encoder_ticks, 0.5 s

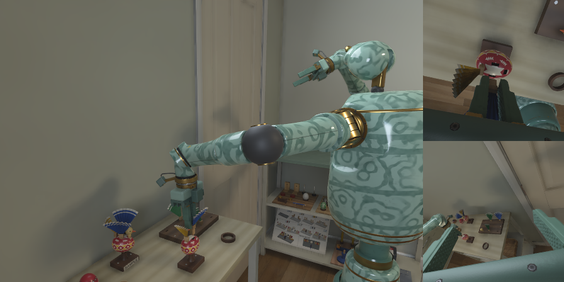R joints 96 46 -41 121 -113 84 23, 420 -89 570, 52 75 -41, 67 -66 -34, 110. L joints 65 95 -77 95 120 -93 -132, 311 582 145, -8 -2 -100, 37 -93 -1, 14. Torso joints 390. Base. Camera -371 1037 585, 76 -61 -22, -62 -78 -1
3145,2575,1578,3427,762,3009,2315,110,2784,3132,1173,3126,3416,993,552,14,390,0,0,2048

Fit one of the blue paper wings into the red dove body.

3145,2575,1577,3427,762,3009,2315,110,2773,3128,1157,3115,3407,1032,518,0,390,0,0,2048
